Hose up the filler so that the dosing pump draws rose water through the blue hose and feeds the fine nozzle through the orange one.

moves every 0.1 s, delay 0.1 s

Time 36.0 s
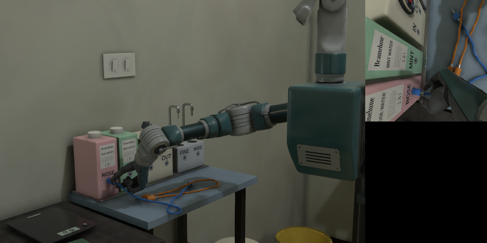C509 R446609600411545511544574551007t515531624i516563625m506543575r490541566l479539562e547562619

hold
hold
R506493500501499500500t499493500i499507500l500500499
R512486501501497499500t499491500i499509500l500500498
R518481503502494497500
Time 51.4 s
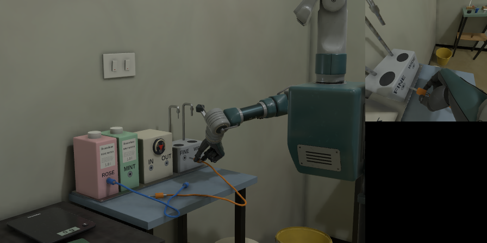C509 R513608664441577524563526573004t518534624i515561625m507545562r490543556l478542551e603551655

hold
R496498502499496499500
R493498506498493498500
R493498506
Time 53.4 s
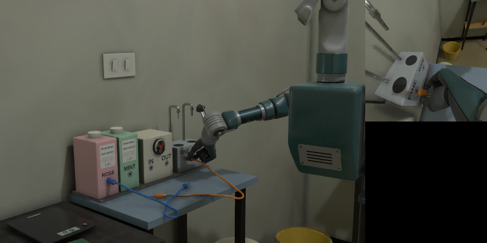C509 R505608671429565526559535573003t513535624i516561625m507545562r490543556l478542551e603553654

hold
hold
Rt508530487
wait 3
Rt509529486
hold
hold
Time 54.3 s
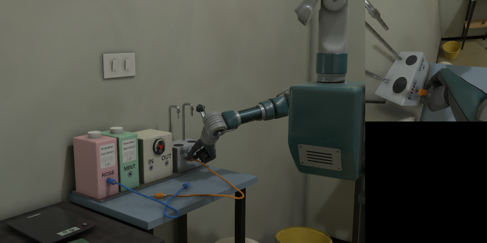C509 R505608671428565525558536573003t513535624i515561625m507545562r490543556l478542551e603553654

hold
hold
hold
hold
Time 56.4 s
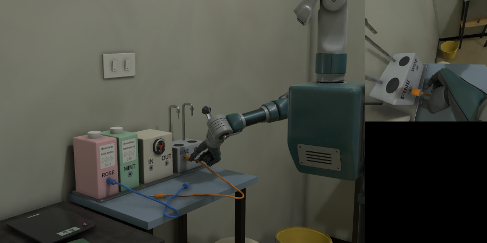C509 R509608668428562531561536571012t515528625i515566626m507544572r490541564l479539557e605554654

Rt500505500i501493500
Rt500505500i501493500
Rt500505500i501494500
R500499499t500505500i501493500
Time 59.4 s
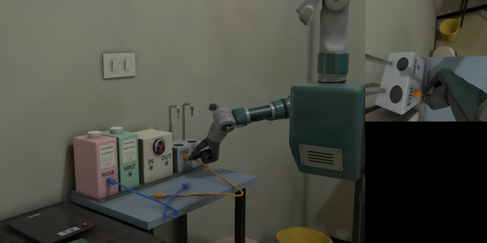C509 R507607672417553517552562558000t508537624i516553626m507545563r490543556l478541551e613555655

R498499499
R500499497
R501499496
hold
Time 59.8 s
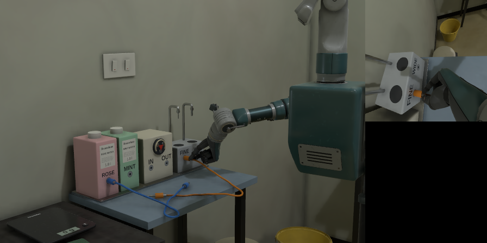C509 R508607671417552518552562559000t508537624i516553626m507545563r490543556l478541551e614555655

R500499496t510532485
Rt509525490i505477489m500500502r500499502l500500501
Rt507508497i501494496m500497504r500499504l501498503
Rt506495500i499508499m500499507r500496507l501497506
Rt507493500i499511500r500498505l501498507
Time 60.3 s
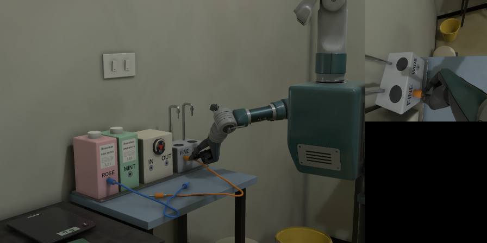C509 R508607671416552518551563559000t509537624i516553626m507545565r490542557l478541552e614555655

Rt505492500i499511500m500500504
Rt501495501m499500502r500500502
Rt500499500i500502500m499500502r500500502
Rt499501500i500499500m500500502r500500502
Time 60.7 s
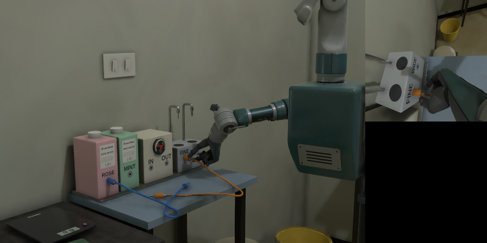C509 R508607671416552517551563559009t516530624i515564625m507544571r490540563l479539559e614555655

Rm500500502r500500502
R500499499m500500502r500500502
Rm500500502
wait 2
R505492499t500493500i499506500
R510484498501502499500t500492500i499508500
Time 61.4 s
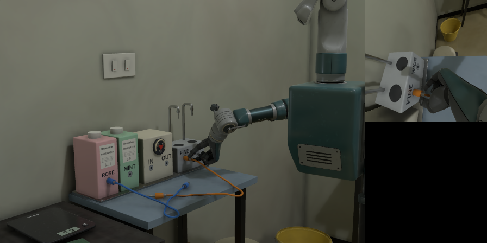C509 R508607671416552517551563559008t515530624i516564625m506543574r490540566l479539559e614555655

R514477492502506496500
R512475483503509494500
R502481474504512492500
R493490468504515491500e453494497
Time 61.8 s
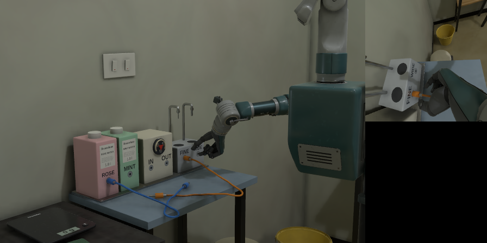C509 R512600669419554523556560557019t515523624i515571625m506544574r490540566l479539559e615552655

R487495465503516490500e444496493
R486496465503516489500e442500488
R487497465502516489500e443495484
R487498466502516490500e445484481
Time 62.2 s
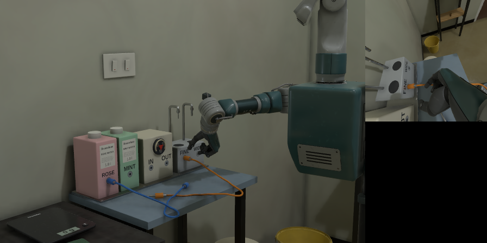C509 R509596655437564543577546544020t515523624i515571625m506544574r490540566l479539559e593550653

R487497467501515490500e447480477
R487497467500515489500e450481474
R487497467499516490500
R487498468499516490500
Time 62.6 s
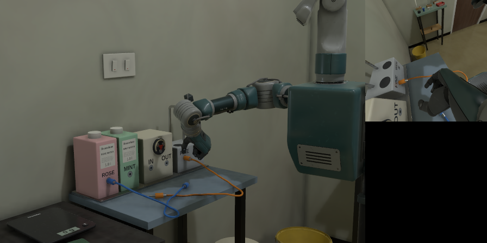C509 R504596642460572556591532524020t515523624i515571625m506544574r490540566l479539559e570543643

R488500471498515490500e460476464
R489502473497516491500e463480462
R490508475497516491500e468492462
R491515479497515491500e470503462
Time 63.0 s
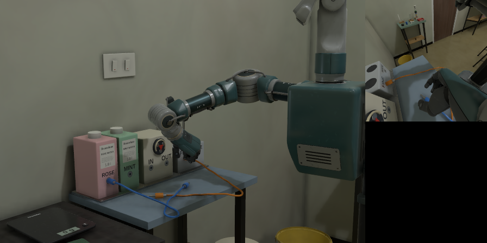C509 R500597629485578561598518501020t515523624i515571625m506544574r490540566l479539559e552535628

R494523487498514492500e475515467
R497529494499513493500e481522471
R500527498500509495500e487523479
R500519500500505497500e493519486
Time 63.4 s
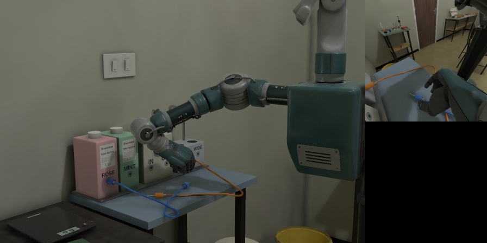C509 R498606623509580559598505479020t515523624i515571625m506544574r490540566l479539559e541539613

R501509501500502499500e496510493
R501503500
hold
hold
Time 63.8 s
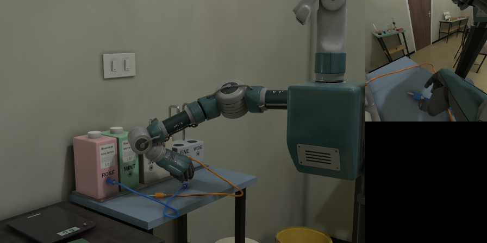C509 R498612624514580559597502474020t515523624i515571625m506544574r490540566l479539559e539544610

R503506501500499500500t500503500i500498500
R504512503500498500500t500504500e502513504
R505518506500497500500t501514497i502488497m500500498r500500498l500500499e503520506
R505520508500497500500t500501500i500499500m499500500r499500500l500500501e503521505
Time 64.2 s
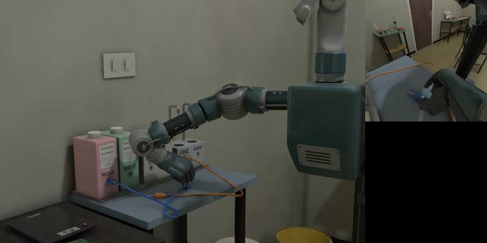C509 R499615624513580559597502476017t515525624i515570625m506543574r490540566l479539559e540546611

R504517507t501510498i502490498m500500499r500500499l500500499e502517502
R503511506t499494502i499504502m500500501r500500501l500500501e501513501
R501505503t500503500i500497500r500501500l500500499e500508499
Rt499493501i498506501r500500501l500500501
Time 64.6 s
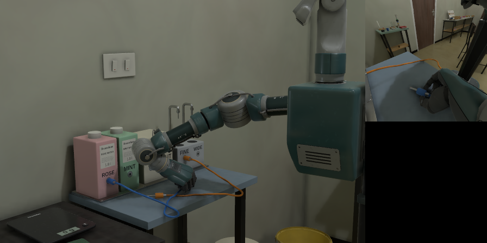C509 R500622628512580559598502478006t516532623i516563624m506543573r490540565l479539559e542553613

Rt499493501
Rt499499501i499502501
Rt499503500i499499501
Rt499505500
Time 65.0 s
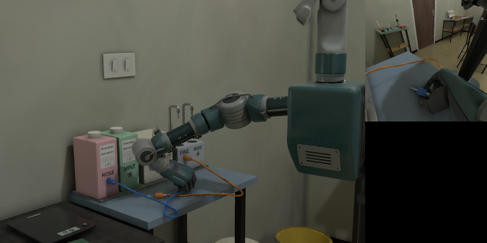C509 R500622628512580559598502478012t516527624i516565624m506543574r490540566l478539560e542553613

Rt499506500i500497501
Ri500496500
Rt499504500i500495500
Rt500506498i501493498l500500499
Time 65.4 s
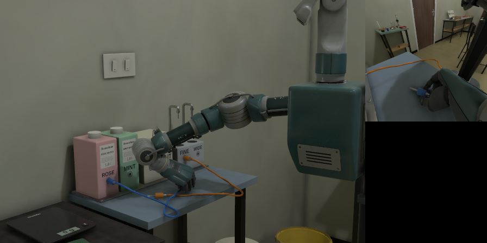C509 R500622628512580559598502478006t515532625i516563626m506543574r490540566l478539560e542553613

Rt502518493i503482493m500500497r500500497l501500498
Rt503529487i505471486l501500497
Rt503531486i505471486m500500497r500500497
Ri505471486m500500497r500500497l501500497
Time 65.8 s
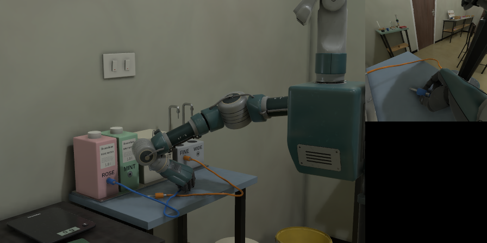C509 R500622628512580559598502478004t516533624i516561625m506544573r490540565l479539559e542553613

Rm500500497r500500497
Rm500500497r500500497l501501498
Rm500500497r500500497l500500498
hold
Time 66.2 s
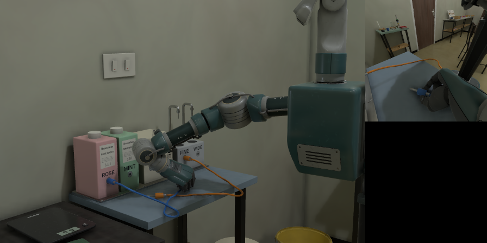C509 R500622628512580559598502478003t516534624i516560625m507544568r490540560l479540554e542553613

R501500498m500500497r500501497l500500498
R501493498500499500500
R501482497500497501500m500500497l500501498
R500468496501493502500t502523491i504477491r499501498
R500461496501489503500t501515495i502485495m500501498
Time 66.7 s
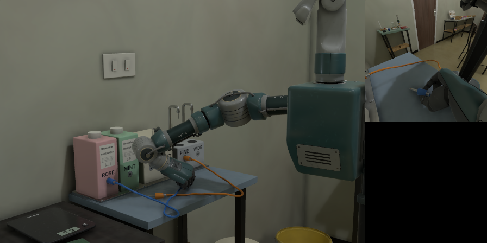C509 R500618628510580559598502480003t515534624i516560625m507544565r491541557l479540552e542550615

R499465495500485503500t501513496i502487496r499501499l500501499
R499473495500483503500t502515495i503484494m500501499r500502499e505460504
R499481495500482503500t501514495i502486495
R499485495500482504500t502516495i503484495l500501500
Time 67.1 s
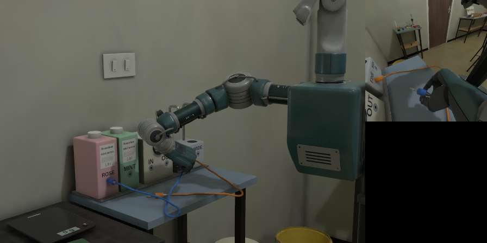C509 R499604626493580560600507501004t515534624i515561625m507545563r490542556l478541551e546535620

R499490496499482504500t501514495i502486495
R499493497499482503500
R498495497499482503500
R497497498499482503500
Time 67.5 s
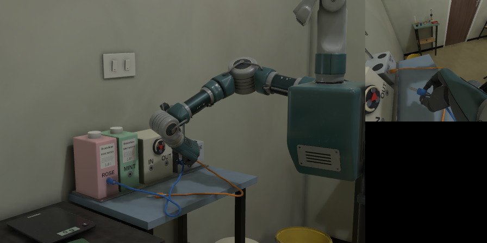C509 R497600625475579556596513525004t515534624i515561625m507545562r490543556l478542551e550526624

R496498499498481504500e513497514
R495501500498481503500
R492504503498482503500
R489508505498482503500
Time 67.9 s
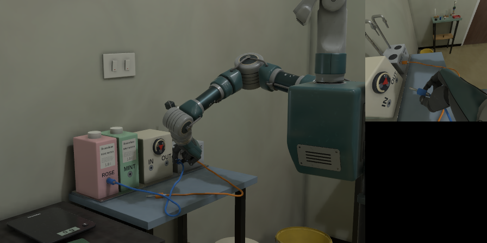C509 R495599624456578544584519550004t515533624i515561625m507545562r490543556l478542551e556523629

R485513509497483503500
R482517512497486502500t501516495i502485495
R483517512499490501500t502519493i503482493
R488513508500493501500t502522492i504479492
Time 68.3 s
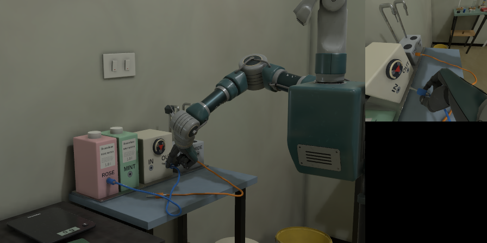C509 R488604628443577527566525571004t515533624i515561625m507545562r490543556l478542551e560525633

R494506503t503525490i505476490
Rt502523491i504478491
Rt501515495i502486495
Rt501514496i502487496
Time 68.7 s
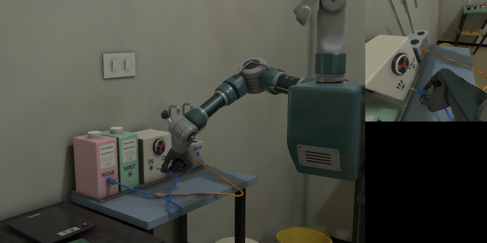C509 R484608630440577523562525575004t515534624i515561625m507545562r490543556l478542551e560527634

hold
hold
R500500499500499500500
hold
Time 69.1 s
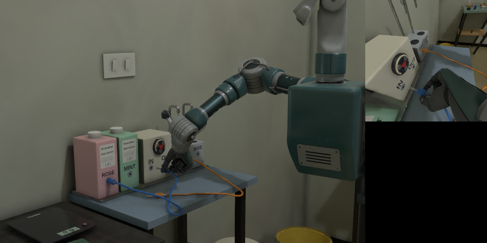C509 R484608630440577523562525574004t515534624i515561625m507545562r490543556l478542551e560527634

hold
hold
hold
R496500502501498501500
R492501505502496502500
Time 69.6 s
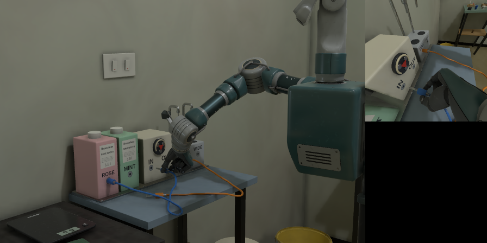C509 R484608630440577522561526575004t515534624i515561625m507545562r490543556l478542551e560527634

R492502505
R493500504
R495499503
R495499503
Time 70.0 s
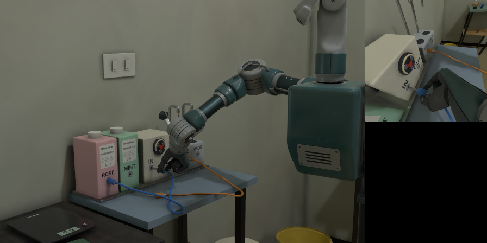C509 R480609633438576522558525577004t515534624i515561625m507545562r490543556l478542551e559528634

R495499503
R495499503500500501500
R496499502501501503500
R497500501503501504500
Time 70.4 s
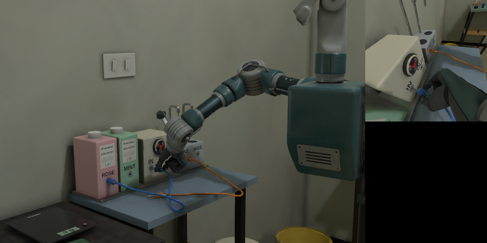C509 R478608635437575522558526577004t515534624i515561625m507545562r490543556l478542551e559529633

R497500501502501505500
R496499502501502506500t501515495i503484494
R496499503500503507500t502518493i504481492
R495499504500503508500t503521492i504478491
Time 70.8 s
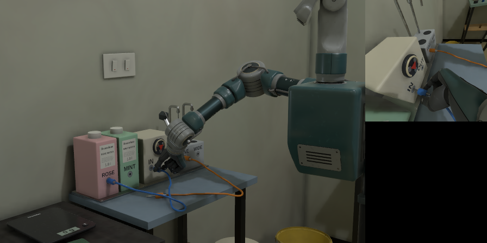C509 R477609635433570525558529576004t514534624i515561625m507545562r490543556l478542551e559530633

R494498504498502506500t503524490i504475489
R494498503497501504500t504527488i504473487
R495497503t505530486i505470485
R495497502500500502500
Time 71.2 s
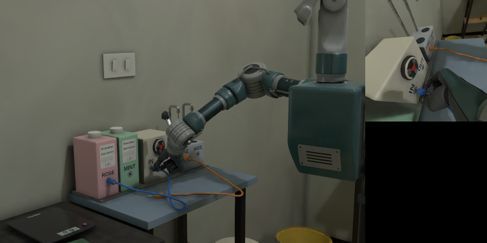C509 R476609637429566525558535573003t514535624i518561625m507545562r490543556l478542551e560531635

Ri505470486
Rt507529487
Rt505522491i504477491
R499498500t502508498i502492498
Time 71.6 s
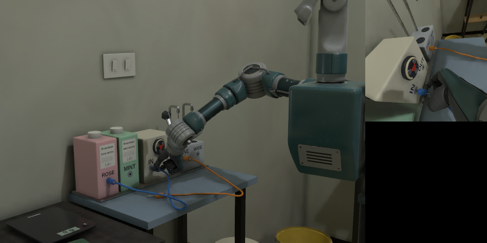C509 R476609637429565525558536573003t514535624i515561625m507545562r490543556l478542551e560532635

R501499498t500499500i501500500
R501499498t500499500i500501500
R501499498t500498500i500501500
Rt500498500i500501500
